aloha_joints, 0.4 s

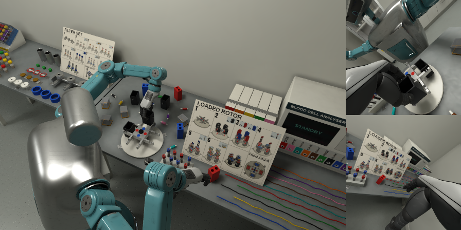R joints 144 77 -72 115 -81 108 -141, 399 -370 310, 0 0 -100, 100 0 0, 96, tips 15 -12 123, 21 106 124, 4 106 125. L joints 116 36 -88 85 137 -100 -87, 463 153 144, -1 0 -100, 81 58 -1, 34, tips 15 -21 124, 21 -70 126, 4 -71 126. Torso joints 186. Base. Camera 175 -684 1092, 31 60 -74, 89 -46 0
[2.024, 0.629, -1.536, 1.491, 2.392, -1.751, -1.519, 0.36, 0.015, -0.021, 0.124, 0.021, -0.070, 0.126, 0.004, -0.071, 0.126, 2.507, 1.348, -1.257, 2.002, -1.406, 1.891, -2.459, 1.00, 0.015, -0.012, 0.123, 0.021, 0.106, 0.124, 0.004, 0.106, 0.125, 0.186, 0.000, 0.000, 0.000]

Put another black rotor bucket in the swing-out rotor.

[2.014, 0.632, -1.537, 1.497, 2.384, -1.743, -1.522, 0.21, 0.017, -0.042, 0.119, 0.020, -0.056, 0.122, 0.004, -0.063, 0.123, 2.507, 1.348, -1.257, 2.002, -1.406, 1.891, -2.459, 1.00, 0.015, -0.012, 0.123, 0.021, 0.106, 0.124, 0.004, 0.106, 0.125, 0.186, 0.000, 0.000, 0.000]
